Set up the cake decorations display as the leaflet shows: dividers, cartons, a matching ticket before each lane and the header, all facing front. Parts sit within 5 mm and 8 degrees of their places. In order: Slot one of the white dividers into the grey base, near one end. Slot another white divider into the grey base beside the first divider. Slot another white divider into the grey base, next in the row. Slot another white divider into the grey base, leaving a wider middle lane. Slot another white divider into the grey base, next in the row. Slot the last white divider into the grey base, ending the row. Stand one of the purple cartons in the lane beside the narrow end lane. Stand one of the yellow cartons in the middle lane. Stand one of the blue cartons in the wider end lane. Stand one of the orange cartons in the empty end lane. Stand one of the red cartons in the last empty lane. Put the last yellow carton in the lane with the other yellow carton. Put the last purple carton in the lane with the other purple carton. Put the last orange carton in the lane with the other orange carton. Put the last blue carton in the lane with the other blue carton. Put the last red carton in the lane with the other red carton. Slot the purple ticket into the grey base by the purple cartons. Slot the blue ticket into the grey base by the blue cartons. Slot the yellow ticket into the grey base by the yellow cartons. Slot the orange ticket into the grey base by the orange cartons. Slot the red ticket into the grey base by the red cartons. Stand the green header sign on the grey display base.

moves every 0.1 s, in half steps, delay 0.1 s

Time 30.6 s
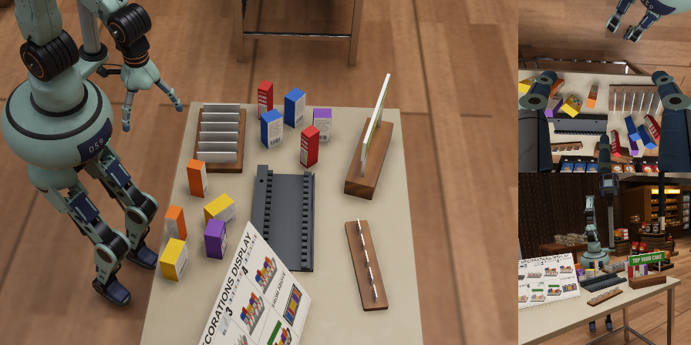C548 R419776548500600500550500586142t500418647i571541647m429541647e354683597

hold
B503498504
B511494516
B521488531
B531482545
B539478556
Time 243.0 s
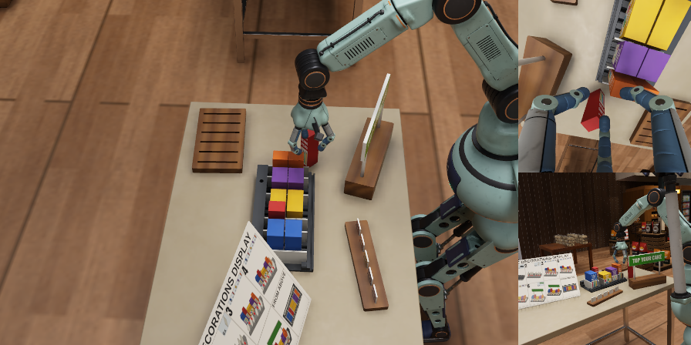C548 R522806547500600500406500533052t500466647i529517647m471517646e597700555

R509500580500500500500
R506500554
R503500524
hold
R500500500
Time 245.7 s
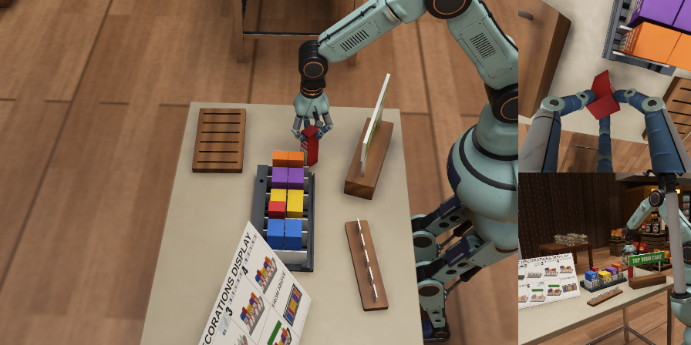C548 R524814563500600500406500533034t500475646i520512646m477514646e595701562

Rm512492495
Ri490494496
hold
hold
R500492500
R501482499499498501500
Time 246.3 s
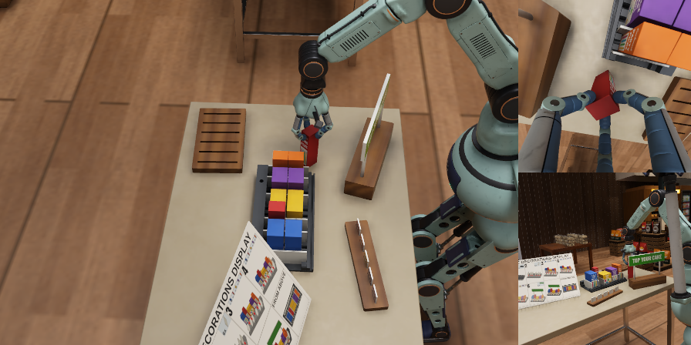C548 R524814563500600500406500533032t500477646i519511646m478513646e595701562

R505466494499492501500
R514454488500484500500
R530448470501460501500
R545448449501436501500
R554452433500420500500
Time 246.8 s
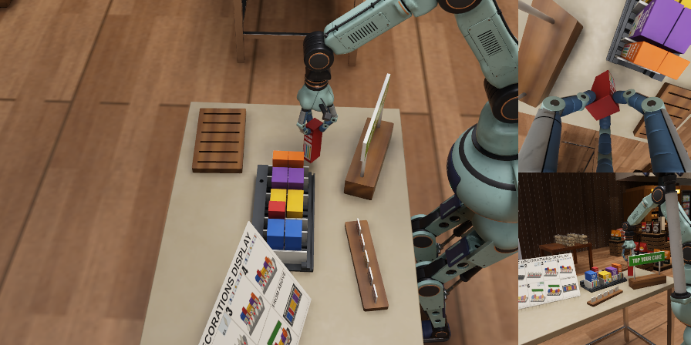C548 R528803558498600500401498511032t500477646i519511646m478513646e606694560

R555460423500410500500
R541472416500408500500m511491495
R522484407501408499500
R502494399503406500500
R487500394501406501500
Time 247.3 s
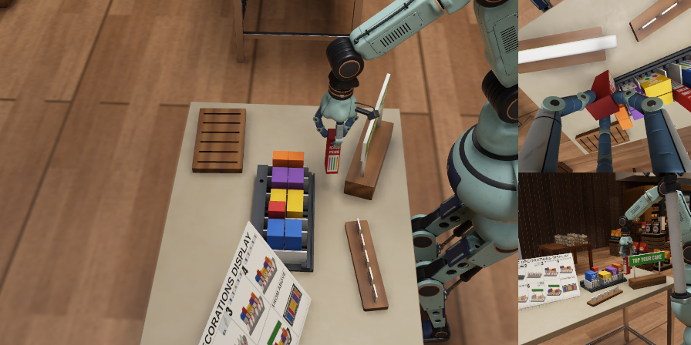C548 R539795535498600501427499432032t500476646i519511646m478513646e613691554

R473500395500406500500
R462500396500404500500
R458500397501404501500
R458500400501408501500
R457502419500426500500
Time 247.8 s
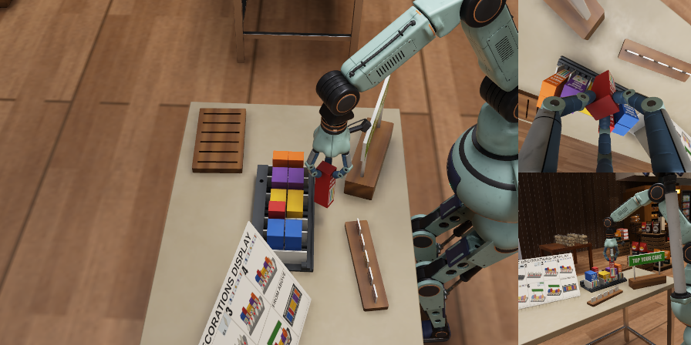C548 R531795509497600501501501400032t500476646i519511646m478513646e604697544

R456504441499444501500
R452504470499468501500
R453504490499488501500
R462504501i491495496m511491494
R476502503
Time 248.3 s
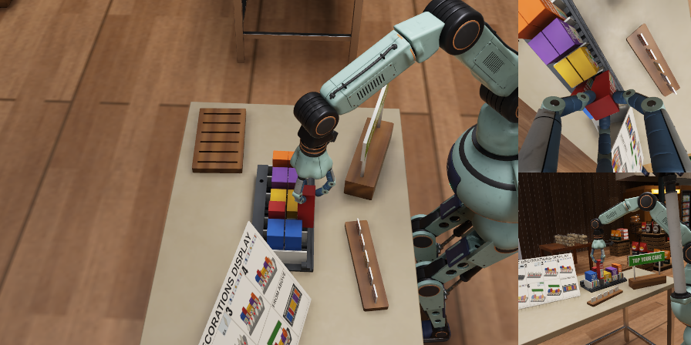C548 R518796495497600500544501410032t500476646i519511646m478513646e592708535

R487500502
hold
hold
hold
R497502500501500501500
R496504499503498500500
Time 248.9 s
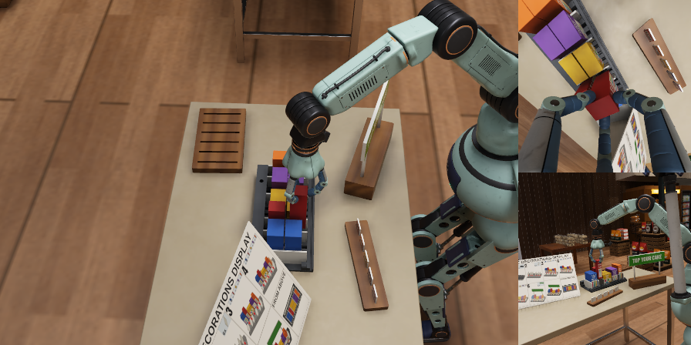C548 R515796496496600500544501410032t500476646i519511646m478513646e591709535

R494510497
R494516500
R496516502501498501500i492495497m511491495
R499512501
R500506500500500500500
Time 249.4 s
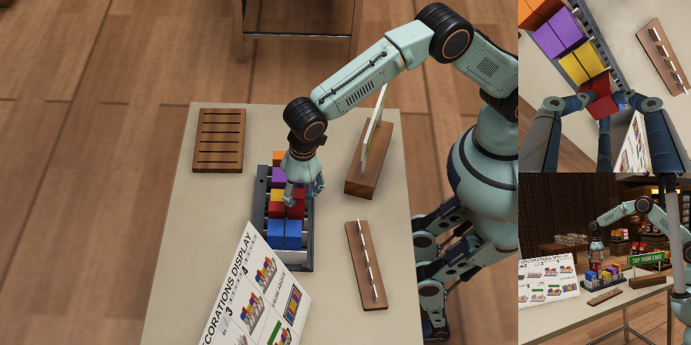C548 R514799496496600501545503411032t500476646i519511646m478513646e589710534

hold
hold
R497508500
R496518502499500499500
R494526500500500497500
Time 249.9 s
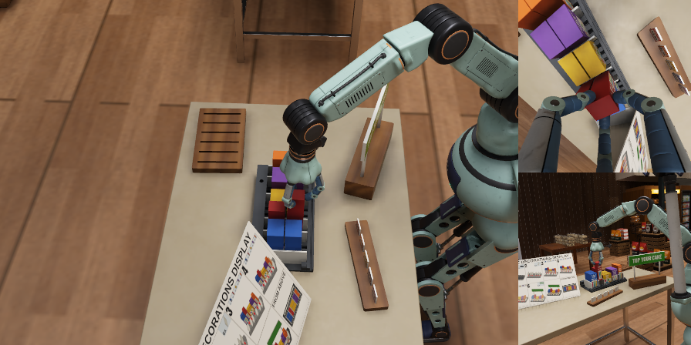C548 R514800496496600501545503411032t500476646i519511646m478513646e589711534

R493530499
R494532500499500499500
R499530501
R501526501
R503522500
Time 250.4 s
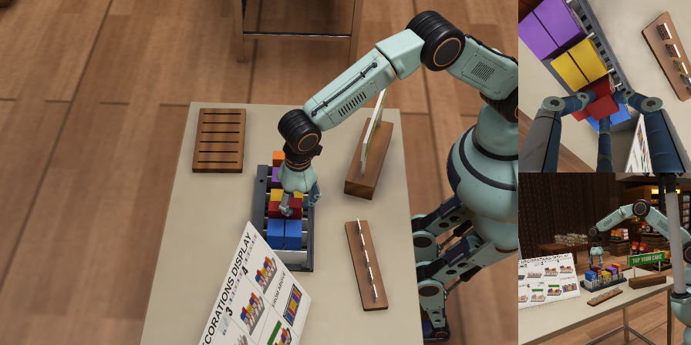C548 R512809496498600500545501411032t500476646i519511646m478513646e585715533

R501516499
R500510500
Rt499511496i493495497
hold
hold
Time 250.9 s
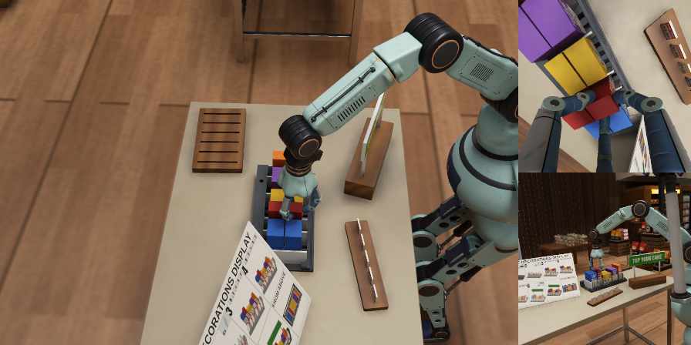C548 R513812496498600500545501411032t500477646i519511646m478513646e585716532

Rt500505498i496497499m506495498
Rt500499500i499500500m500499500
Rt500498500i502501500m498501500
R500504500t500496500i504502500m496502500
Rt500496500i504502500
hold
Rm498501500
Rm498501500
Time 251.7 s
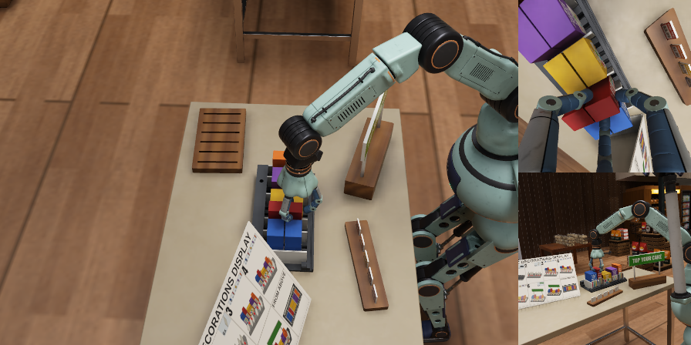C548 R513813496498600500545501411041t500471647i523513646m474515646e585716532

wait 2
R500492500
R500482500t500505500i496498500m504498501
R503468497500498500500m508495501
R511458491500494500500t500505500i496498500
R528460472500482500500t500503500m505497500
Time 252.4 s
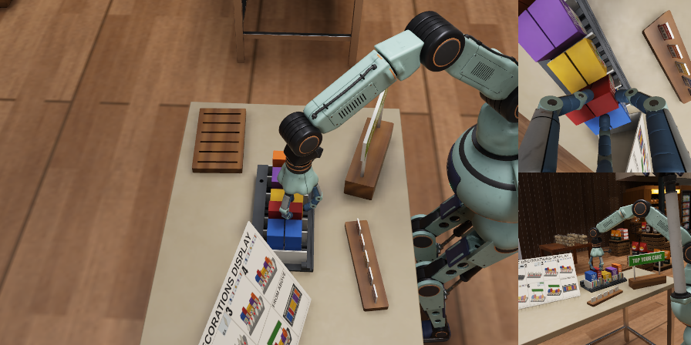C548 R513807495498600500546501411034t500475647i521512646m477513647e587713533

R548470452501470499500t500503499i497498499m503498498
R569484435501458499500t500506498i493495497m506496497
R581494425501450499500t500501500i500500501m501500500
R585498420501448499500i502501501m499501501
R585502420500448497500
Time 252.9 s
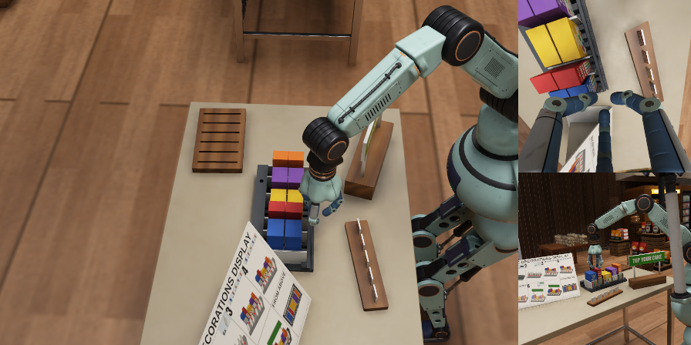C548 R530802479498600501574502433023t500480646i517509646m483510645e597707527

R581514425500448497500
R574528429499448499500
R565552437499448499500
R558572444500448497500
R551584452500450497500
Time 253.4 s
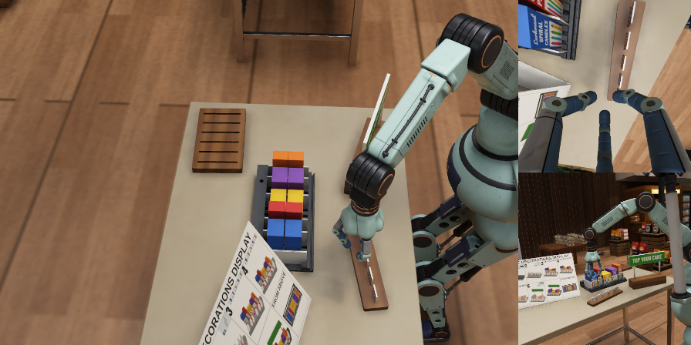C548 R550811460499600501597501477028t500478646i519511647m481511646e601709517

R547582456499452499500
R535562467499464499500
R522536479499478499500
R511518491
hold
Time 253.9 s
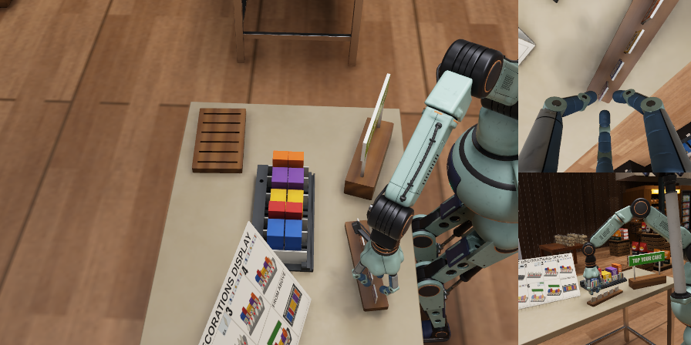C548 R560827451500600501599500511028t500478646i519511647m481511646e601715509

hold
hold
R500510500499500501500
R500520500
R500530500
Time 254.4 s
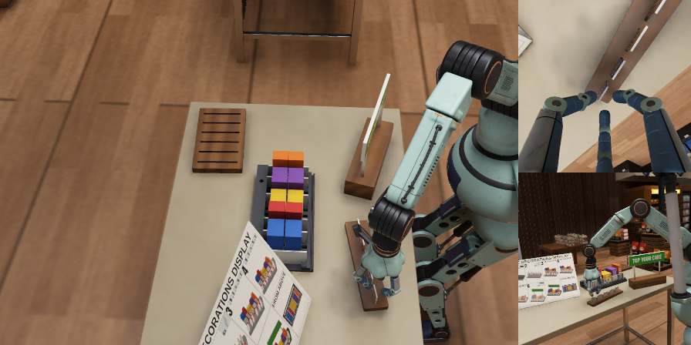C548 R560828451500600500599500511028t500478646i519511647m481511646e601715509

R500534500499502501500
R500528500
R500516500
R500506500
hold
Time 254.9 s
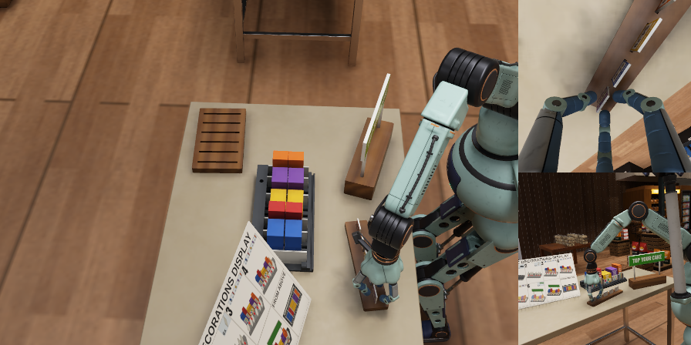C548 R560835451499600499599501510028t500478646i519511647m481511646e599718507

R500500500t500504500i496498500m504498500
hold
Rt500505500i495498500m504498500
Rt500505500i495497500m504497500
Rt500504500i495497500m504497500
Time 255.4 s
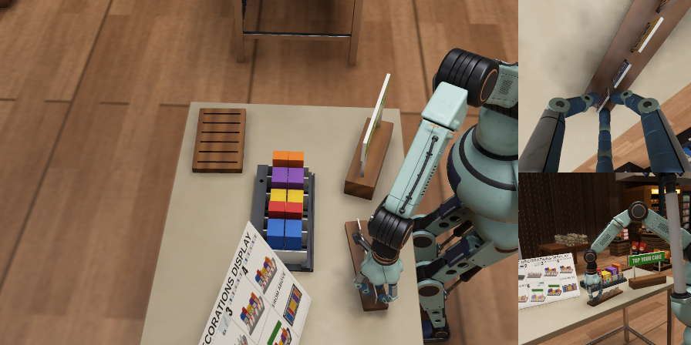C548 R560835451499600499599501510018t500484646i515509647m485509646e599718507

Rt500505500i495497500m504497500
Rt500505500i495497500m504498500
Ri495497500m504498500
Rt500505500i495497500m504498500
Rt500499500i499499499m505497500
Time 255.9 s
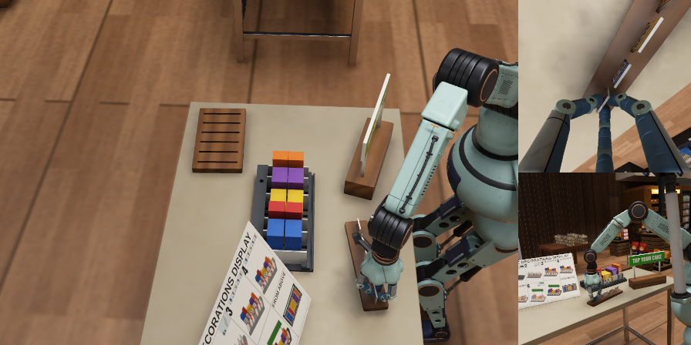C548 R560835451499600499599501510006t500489647i509506648m490506647e599718507

Rm505497500
Rt500499499m505496499
Rt500505498i496497498m503497497
Rt500507498i494496498m503497497
hold
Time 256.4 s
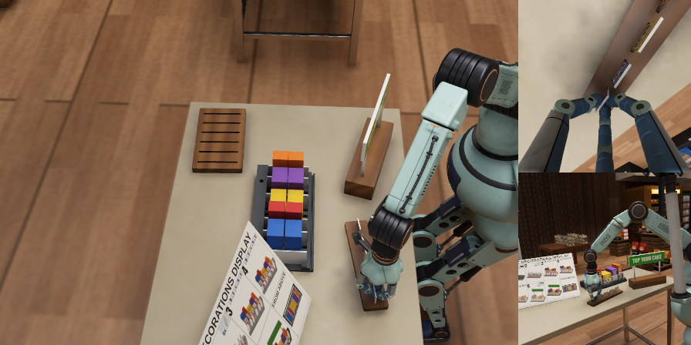C548 R560835451499600499599501510004t500488647i508505646m494504647e599718507

Rt500505498
Ri496496498
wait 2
R500496500
R500492500
R500486500
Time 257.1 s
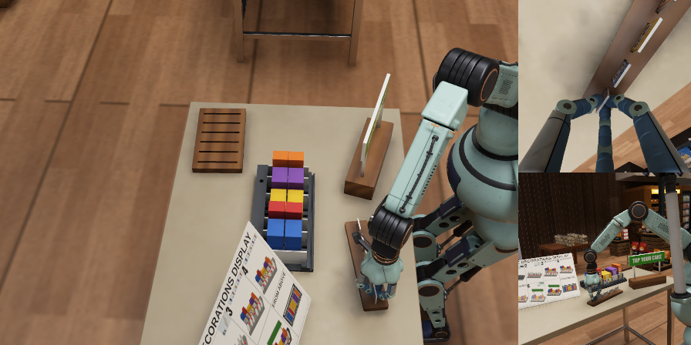C548 R560835451499600499599501510003t500489647i507505647m493505647e599718507

R500478500
R500470500500506500500
R500462500500516500500
R499448504500538503500
R495440512500560506500
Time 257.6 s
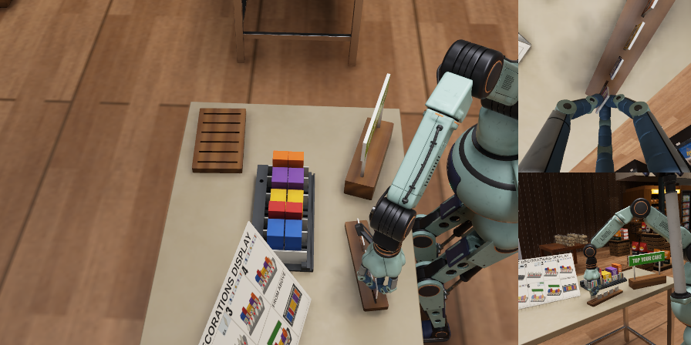C548 R560827451499600499600501501003t500489647i507505647m493505647e601715509

R488450532499578507500
R479468554497588506500
R470484572496594507500
R466496583495592509500
R465500587493594507500i496495497m502497498
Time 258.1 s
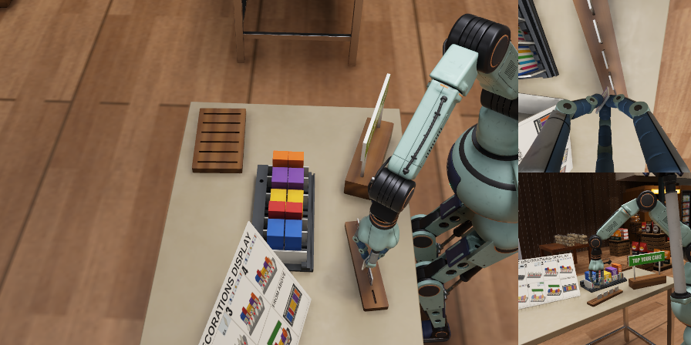C548 R554817464491600500571506429003t500489647i507505647m493505647e604706519

R464500588490594508500
R464500588490594508500
R464500588490594508500
R464500586489592509500
R465500587488594511500
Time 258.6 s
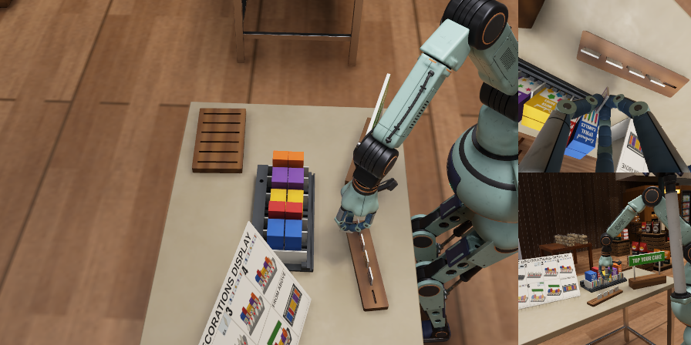C548 R543817491484599501480498402003t500489647i506505647m493505646e604699534

R465502587485594511500
R464508586484592509500
R465518584484592509500
R467528578482588511500
R469534577481588510500
